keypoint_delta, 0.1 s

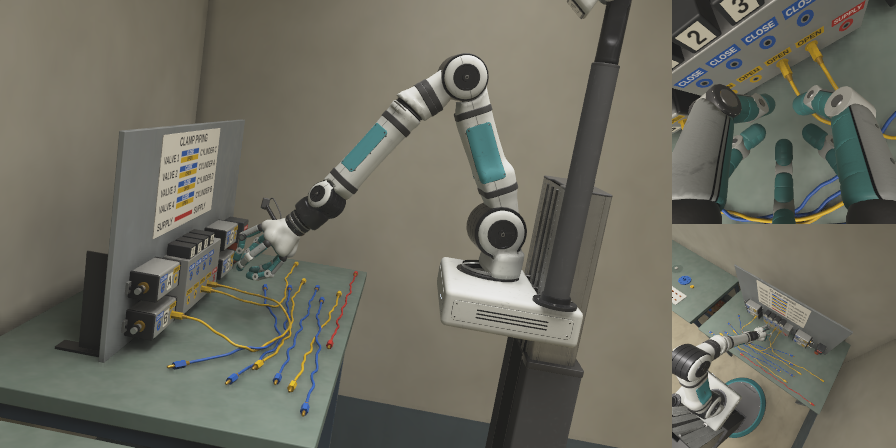R -150 431 1605, -66 74 13, 75 66 3, 37, tips 0 -27 147, 25 -8 147, 16 21 146, -15 21 146, -25 -8 146. Base. Camera 565, 3 19 98, 99 -15 0

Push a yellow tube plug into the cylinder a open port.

R520471476504507466497499477t500501500i501500500m500500500r500500500l500500500 B500500500
